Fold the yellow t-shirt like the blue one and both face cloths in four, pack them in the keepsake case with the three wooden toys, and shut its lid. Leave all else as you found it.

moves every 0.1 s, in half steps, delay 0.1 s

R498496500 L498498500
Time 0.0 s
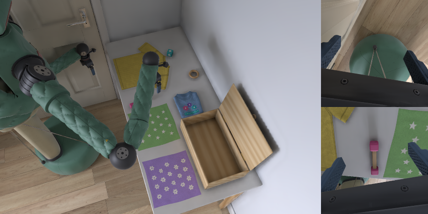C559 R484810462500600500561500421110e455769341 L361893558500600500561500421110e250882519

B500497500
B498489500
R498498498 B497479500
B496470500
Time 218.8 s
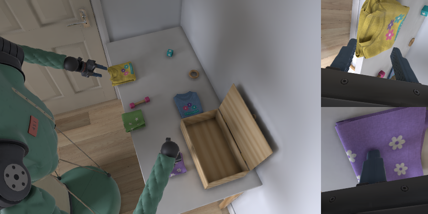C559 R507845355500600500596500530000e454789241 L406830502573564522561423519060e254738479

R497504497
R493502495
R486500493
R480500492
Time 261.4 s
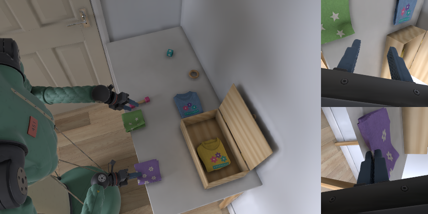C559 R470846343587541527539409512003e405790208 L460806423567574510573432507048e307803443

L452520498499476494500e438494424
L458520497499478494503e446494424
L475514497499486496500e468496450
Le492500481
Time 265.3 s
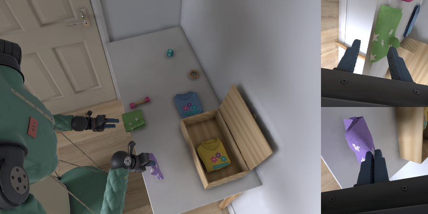C559 R488815347562576520573435522003e433785215 L432841417582551526548414515048e265786399

R529470510496500511500 L509512504503500493500e512508481
R533468509497500507500 Le510506488
R533466509
R535466509
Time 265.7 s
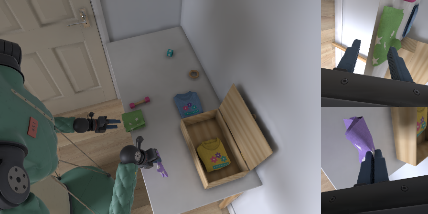C559 R496808349555582518578442524003e441784219 L434845418584547526545412513048e266788395

R537466510500502500500
R537468508500506502500
R539468510500512502500
R541468509500516502500
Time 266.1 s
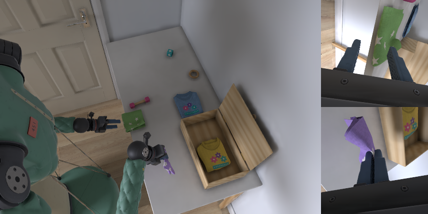C559 R504801351554582517579443523003e447784223 L434845418584547526545412513048e266788394

R541468509500520502500
R541468507503522503500
R541470507503522503500
R542472505500520502500
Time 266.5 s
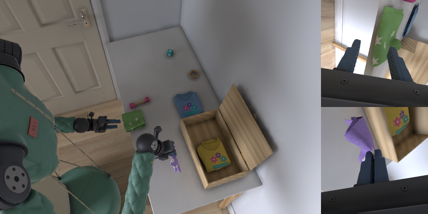C559 R514795353554583510583445510003e452785232 L434845418584547526545412513048e266787394

R544472506500522502500
R543474507501522504500
R542474505503522503500
R542476503502522502500
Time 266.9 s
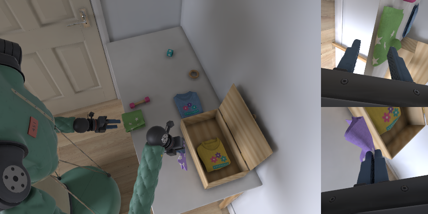C559 R523790354554584503584447498003e457787241 L434845418584547526545412513048e266787394

R542478505500522502500
R542480503501520504500
R542480503503520503500
R541482501503522503500
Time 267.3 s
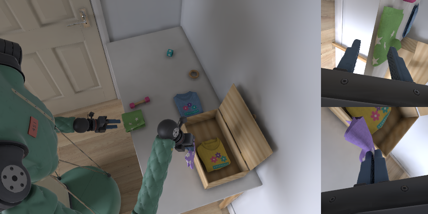C559 R534785355551586495584449482003e462787250 L434845418584547526545412513048e266787394

R539484501500522502500
R539486500500522502500
R537488500501520504500
R537490500503520503500
